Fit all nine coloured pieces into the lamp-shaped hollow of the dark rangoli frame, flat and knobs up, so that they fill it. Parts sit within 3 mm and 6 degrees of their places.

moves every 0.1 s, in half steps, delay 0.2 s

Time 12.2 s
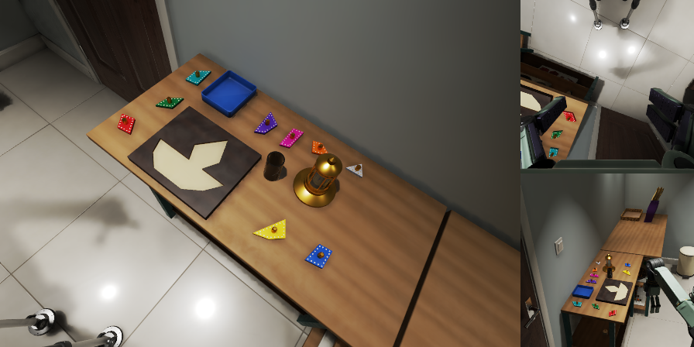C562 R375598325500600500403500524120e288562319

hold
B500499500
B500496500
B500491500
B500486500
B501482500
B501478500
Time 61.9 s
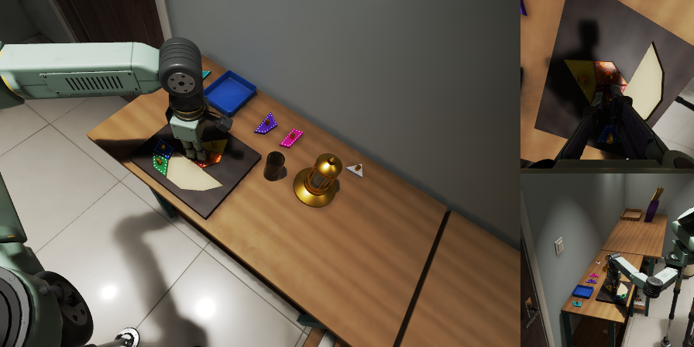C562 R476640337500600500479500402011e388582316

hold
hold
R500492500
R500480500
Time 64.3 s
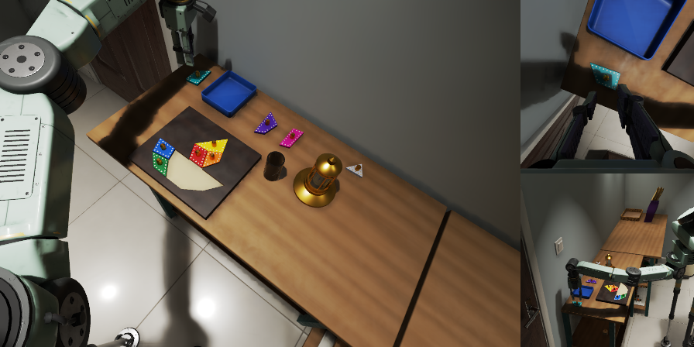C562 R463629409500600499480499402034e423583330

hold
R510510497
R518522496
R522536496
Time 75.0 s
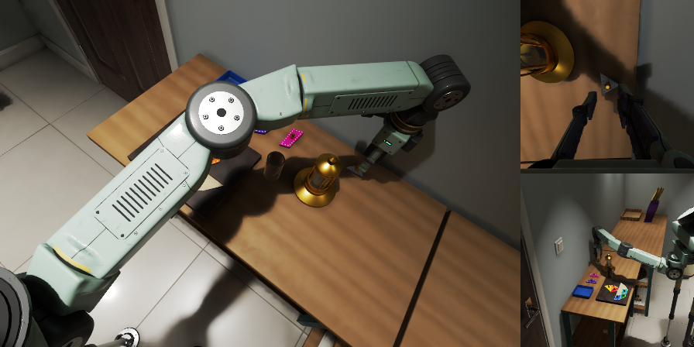C562 R581635332500600500564500577034e494578309

R498530503
R500516500
R500508500
R500502500
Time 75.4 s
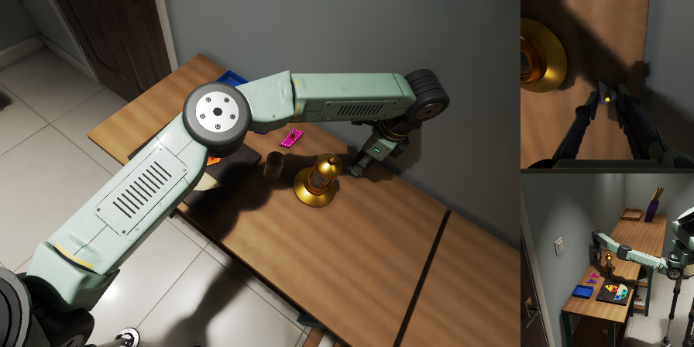C562 R580642333500600500564500577024e492581312

hold
R500498500500500500484
hold
R500500500
hold
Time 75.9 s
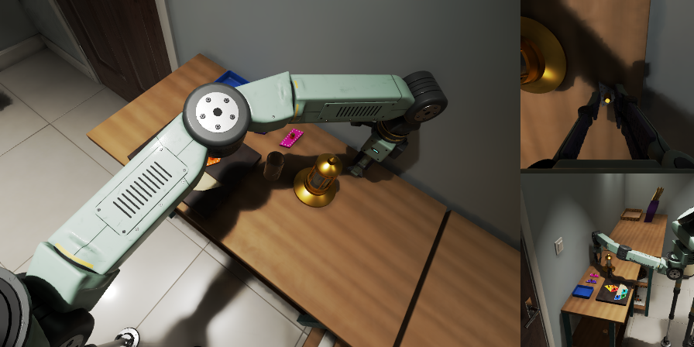C562 R580643333500600500564500577022e492582312

hold
hold
hold
hold
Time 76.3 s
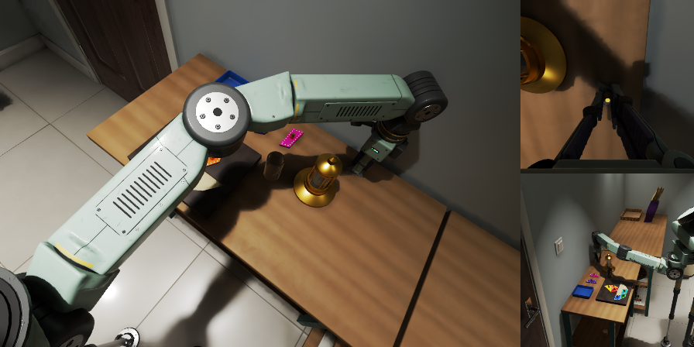C562 R580643333500600500564500577011e492582312

R500498500
R500490500
R500476500
R500462500
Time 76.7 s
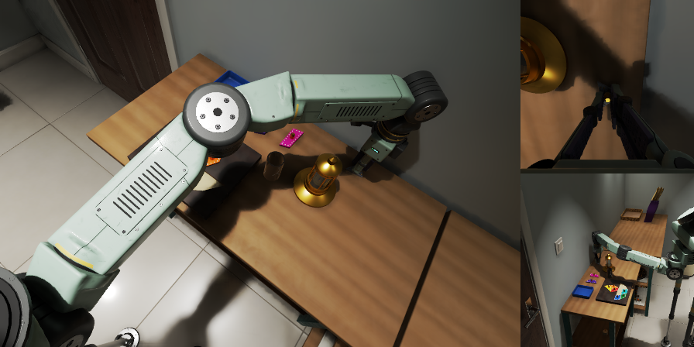C562 R580643333500600500564500577010e492582312

R500452500
R500458500
R501470498
R501486498
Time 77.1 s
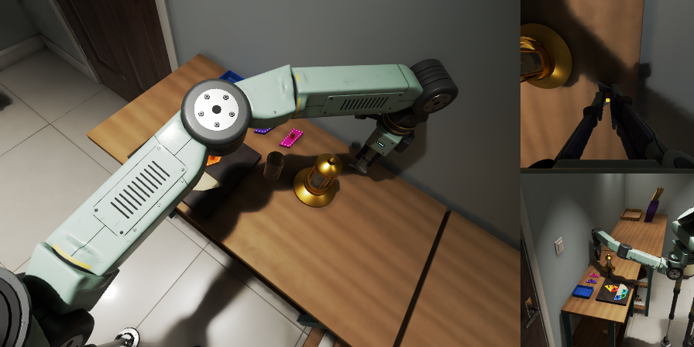C562 R580635333500600500564500577010e492579311

hold
hold
hold
R499484502
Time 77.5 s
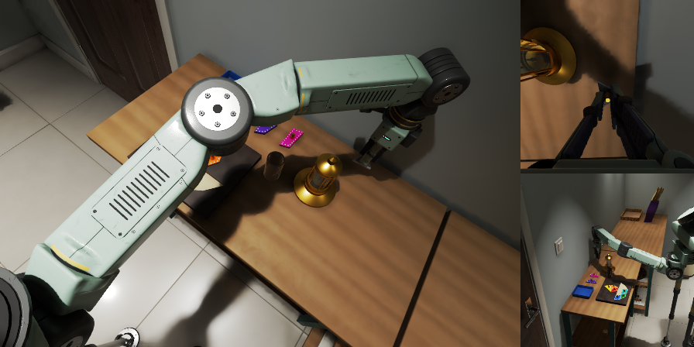C562 R580631332500600500564500577010e493577310

R499464502
R498438499500502500500
R497422498500506500500
R485410497500516500500
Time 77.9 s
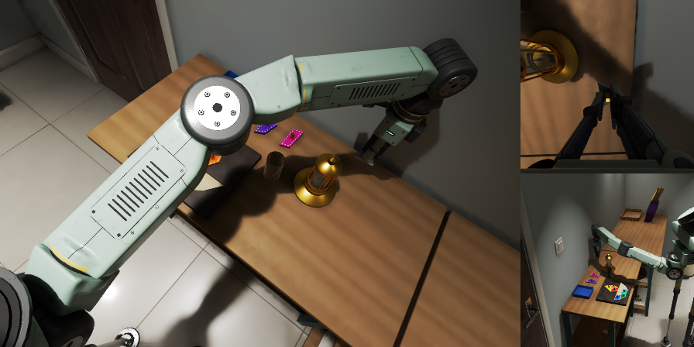C562 R580626333500600500564500577010e493575309

R469408495500528500500
R447410494500548500500
R434420489499564502500
R424444489499572502500
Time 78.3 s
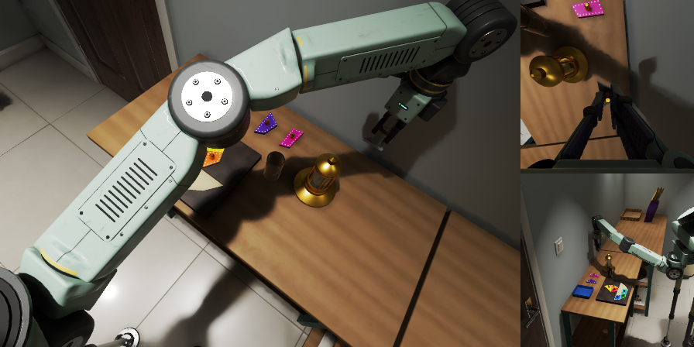C562 R575607332501600500575499566010e492567306

R421472487499576502500
R418490487499578502500
R418498487499580502500
R416500486499582502500e415508535
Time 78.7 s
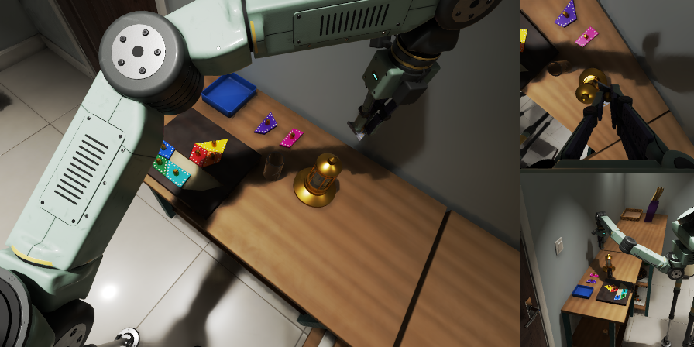C562 R559596329501600501598499517010e475559313

R419502486498580503500
R419502489498578503500
R419502489499578502500
R419502489499578502500
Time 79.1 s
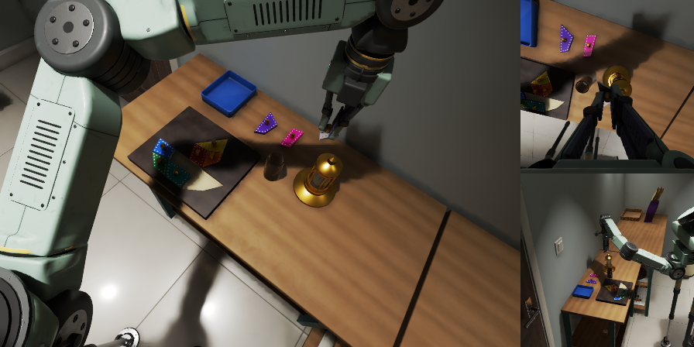C562 R541596326500600501591500458010e456559320

R418502487499580502500
R418502487499580502500
R418502487499580502500
R418502487498580503500e429520503
